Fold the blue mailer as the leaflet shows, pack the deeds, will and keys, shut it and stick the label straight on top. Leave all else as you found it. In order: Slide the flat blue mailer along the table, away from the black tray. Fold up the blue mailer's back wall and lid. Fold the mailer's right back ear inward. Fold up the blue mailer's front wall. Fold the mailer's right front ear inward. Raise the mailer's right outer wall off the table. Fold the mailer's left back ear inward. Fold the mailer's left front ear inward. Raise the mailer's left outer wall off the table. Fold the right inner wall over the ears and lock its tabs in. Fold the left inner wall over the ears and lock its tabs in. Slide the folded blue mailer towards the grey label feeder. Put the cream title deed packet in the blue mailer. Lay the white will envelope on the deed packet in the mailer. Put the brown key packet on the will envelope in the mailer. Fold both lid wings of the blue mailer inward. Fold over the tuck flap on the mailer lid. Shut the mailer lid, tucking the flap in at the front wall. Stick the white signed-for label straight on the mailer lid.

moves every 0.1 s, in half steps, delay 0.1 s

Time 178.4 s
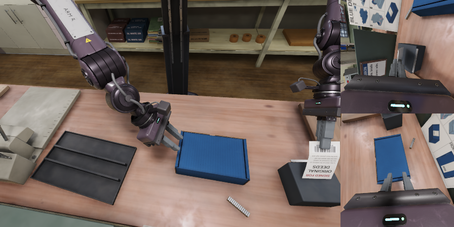C553 R498616307559579482472500404028e418528378 L590607299485561422503579561000e618523415

L405486529500506500500
L397494531500506500500
L397494531500504500500e484496479
Re510498494 L399496532500504500500e477498471
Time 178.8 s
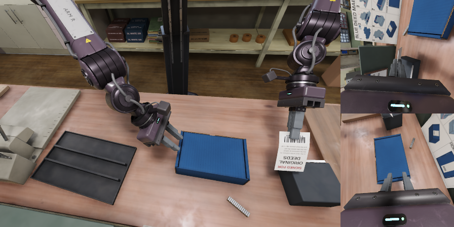C553 R498616307559579483472500404028e418528378 L568605305482561422505579561000e617522413

L399494532500506500500e476500473
L399494532500506500500
L399494532500506500500
L399494532
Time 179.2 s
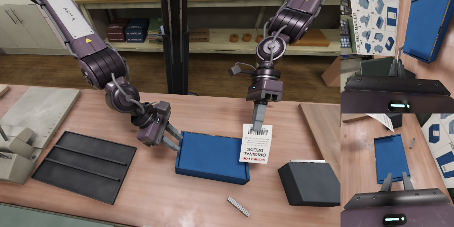C553 R498616307559579482472500404028e418527377 L546604311479561423508579560000e612523408

L401494531500504500500e463506465
L405498524500506500500e455508462
L413502510500506500500e450512462
L436518479500504500500e443522463
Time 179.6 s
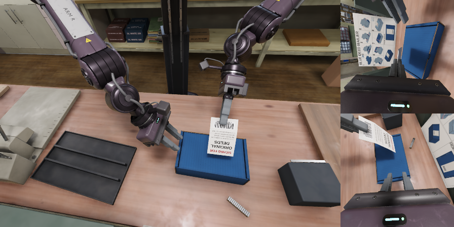C553 R498616307559579482472500404028e418527377 L525604315476561424510579560000e603525400

L460528454500504500500e443526467
L483520465e467514481
L497504489
hold
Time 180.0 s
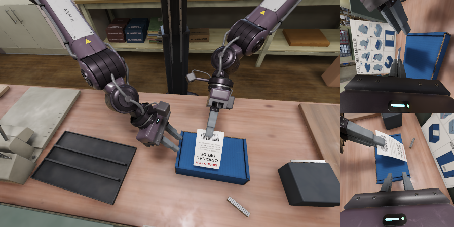C553 R498616307559579483472500404028e418527377 L519608308475561425512579560000e596528396

hold
hold
hold
L504500500
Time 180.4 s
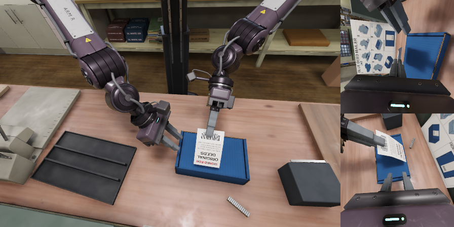C553 R498616307559579482472500404028e418527377 L519608308475561425512579560000e596528396

L504500500
hold
L502498504
hold
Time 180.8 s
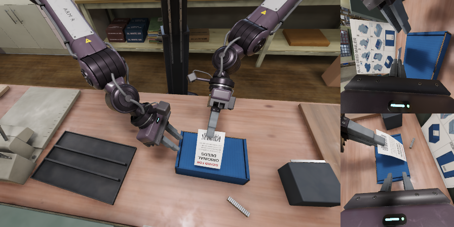C553 R498616307559579482472500404028e418527378 L520608308475561425512579560000e596528396

hold
R515504497 L500516504
R531508495 L498532508
R538510494 L499534509
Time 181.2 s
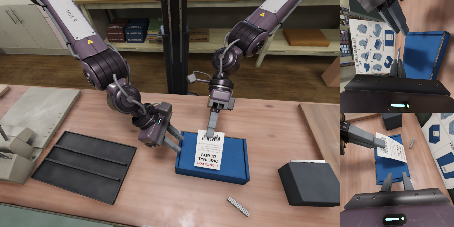C553 R501617306559579483472500404028e421528376 L520612309475561425512579560000e595530396

R538510494500502500500 L501522505
R538510494 L501518510
R533510494 L503516515
R533514496 L504520521
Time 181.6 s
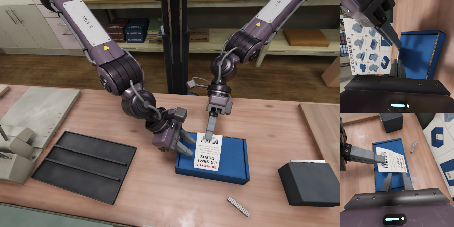C553 R509620304559579483471500404028e429531375 L521617310476561424511579560000e595532396

R533516496 L500528528
R531522499 L501532526
R526526499 L502536520e489514499
R523528500 L503540515
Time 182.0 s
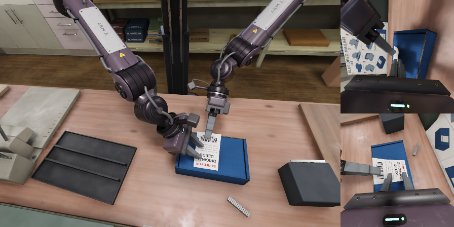C553 R515625303559579482471500404028e437535374 L521624315475561425511579560000e595536397

R521528503 L500536512
R511528504 L500522507
R504526505 L501506503500500500522
R500522504
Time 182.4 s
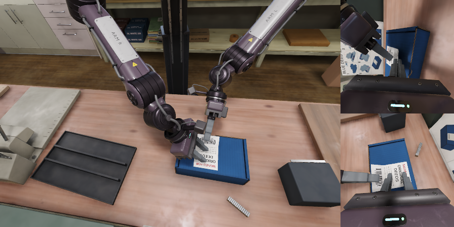C553 R519632303559579482471500404028e442539374 L521630316475561425512579560000e593538397

R498514503
R495514504
hold
L500498504
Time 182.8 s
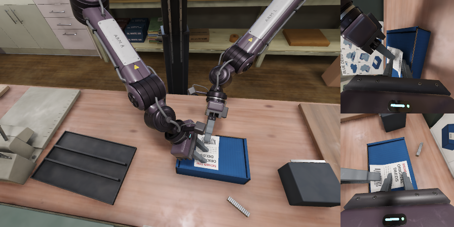C553 R519632303560578482472500404028e443540375 L521629316475561425512579560022e593538397

hold
hold
hold
hold
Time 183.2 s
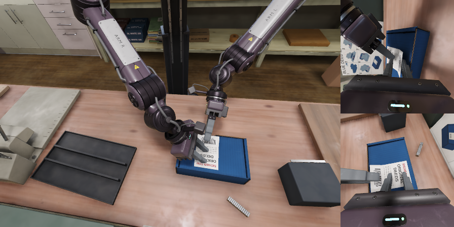C553 R519632303560578482472500404028e444540375 L521629316475561425512579560022e593538397

hold
L498500499
hold
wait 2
L500496507
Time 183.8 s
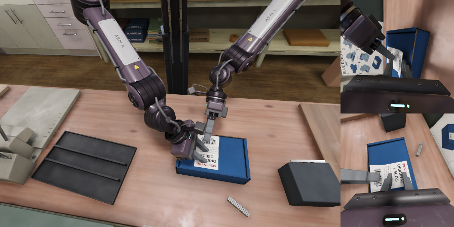C553 R519632303560578482472500404028e444540375 L521629316475561425512579560022e593538397

L503494515
L506496529
R495510504 L511496545500500500540
R496498507 L520482567500500500540
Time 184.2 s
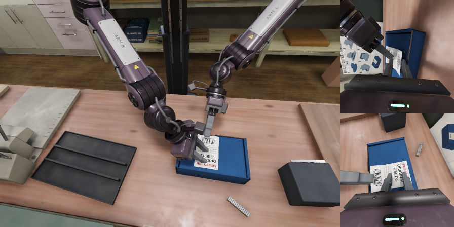C553 R519632303560578482472500404028e443540375 L522629323475561425512579560022e597538399

R498486512 L529462581499500502540e563482539
R504482541 L537442584498500499540e574476552
R511486569e455484502 L540432571498500499540e568466550
R508502555 L525452542500500500532
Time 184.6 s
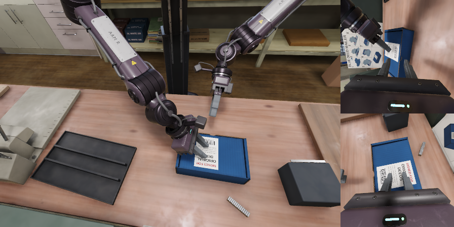C553 R520630311559579482471500404028e435537375 L530617339475561424511579560052e612532409

R502516524
R500522504
R499516497 L498502496
hold
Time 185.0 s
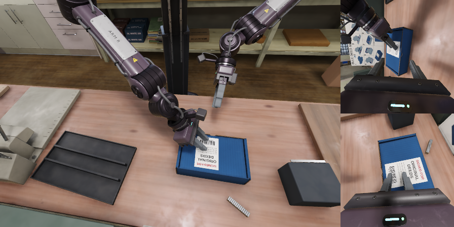C553 R521632313559578482471500404028e435539375 L531616340475561425511579560070e613530410

R496508507
hold
hold
hold
R497512505494500503500
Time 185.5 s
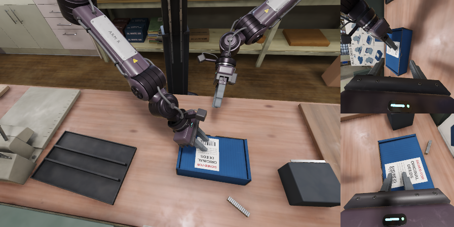C553 R521632313560578481471499404028e435539375 L531616341475561425511579560070e613530410

R499514506488500505500
hold
R499516506499500502500
hold
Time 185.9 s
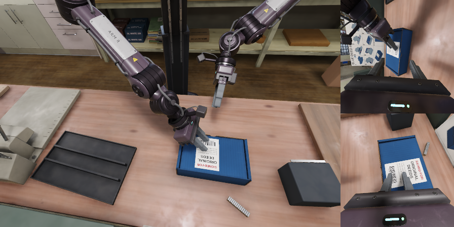C553 R521632313559577476471493405028e434539375 L531615341475561425512579560070e613530410

hold
R489480515
R480446528501500503540
R464432546499500502540
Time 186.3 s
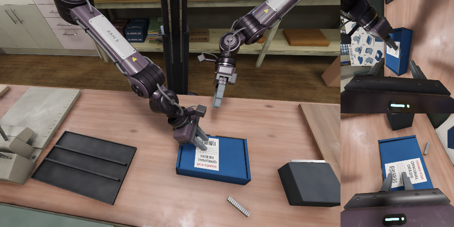C553 R520632314558578477471494405028e432538376 L531616340475561425511579560070e613530410

R444448569499500502540e415464523
R435460578500500500540e416468530
R435464578501500498529e418472538
R437466577e421474545
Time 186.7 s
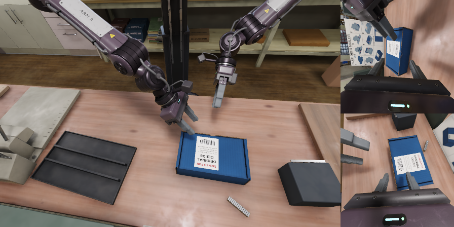C553 R508619329558578476470493405062e408528383 L531615341475561425512579560070e613530410

R442468573
R465480545
R488494516
hold
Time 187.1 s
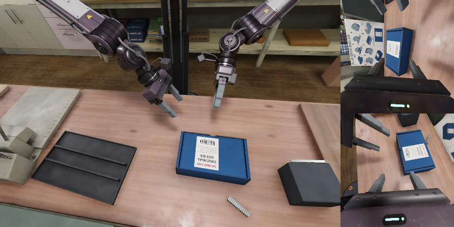C553 R498613341558578476470493405070e398525390 L530615341475561425512579560070e613530410

hold
hold
hold
hold
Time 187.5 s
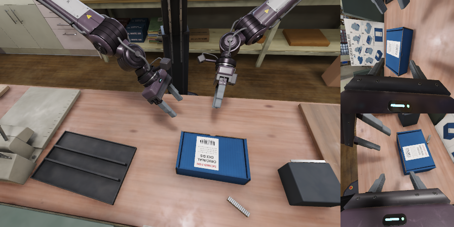C553 R498613341558578477471493405070e398525390 L531616340475561425511579560070e613530410

hold
hold
hold
hold
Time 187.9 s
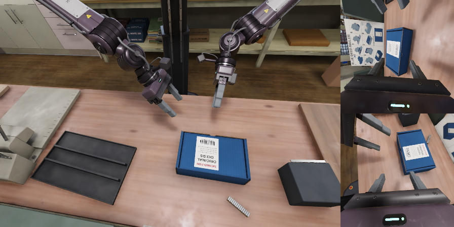C553 R498613341558578477471493405070e398525390 L531616341475561425511579560070e613530410

hold
hold
hold
hold
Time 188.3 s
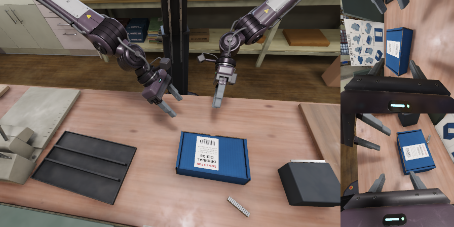C553 R498613341558578477471493405070e398525390 L531616341475561425512579560070e613530410

hold
hold
hold
hold
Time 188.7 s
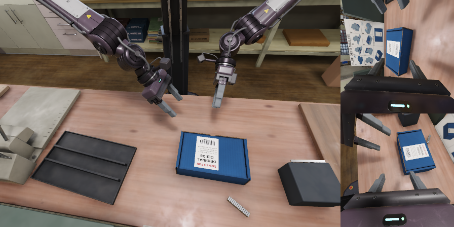C553 R498613341558578477471493405070e398525390 L531616341475561425512579560070e613530410

done
